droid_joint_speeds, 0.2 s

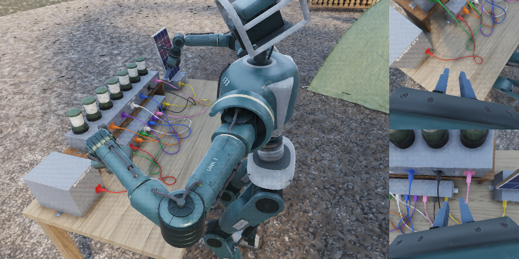R joints 84 69 -82 85 87 -68 2, 555 -424 198, 39 10 -92, 26 -97 0, 25. L joints 83 83 -80 114 106 -70 -37, 417 310 222, 21 -42 -88, -91 -42 -1, 25. Torso joints 419. Base. Camera -17 787 813, 26 -75 -61, -95 -30 -5

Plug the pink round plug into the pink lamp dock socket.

[-0.11, 0.50, 0.17, 0.88, 0.45, 0.03, -0.94, 0.78, 0.00, 0.00, 0.00, 0.00, 0.00, 0.00, 0.00, 0.77, 0.000, 0.000, 0.000, 0.00]
